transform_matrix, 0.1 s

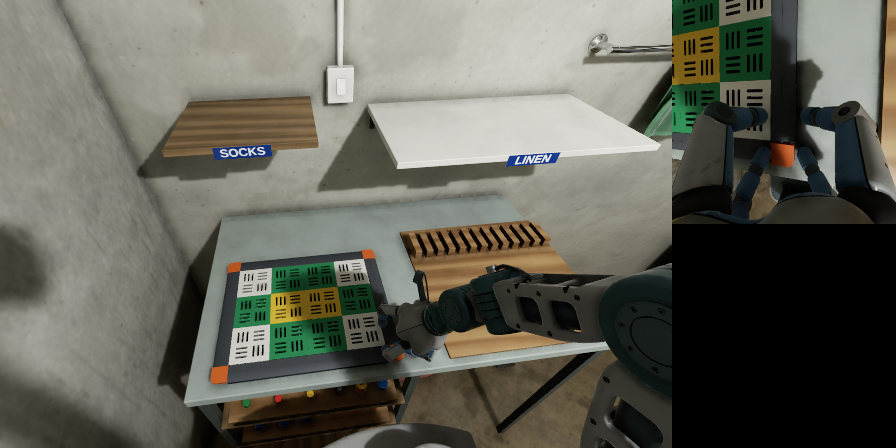R 363 -44 855, 33 24 -91, -67 -62 -41, 61, tips 0 -41 157, 41 0 157, 0 39 158, -39 0 158. Base. Camera 22 151 1541, 73 -11 -67, -15 -99 0
matrix: 0.661 -0.674 0.330 0.363 -0.749 -0.618 0.239 -0.044 0.043 -0.405 -0.913 0.855; gripper: 0.061; thumb: 0.000 -0.041 0.157; index: 0.041 0.000 0.157; middle: 0.000 0.039 0.158; ring: -0.039 0.000 0.158
base: 0.000 0.000 0.000

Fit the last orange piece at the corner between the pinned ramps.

gripper: 0.065; middle: 0.000 0.043 0.158; ring: -0.041 0.000 0.158
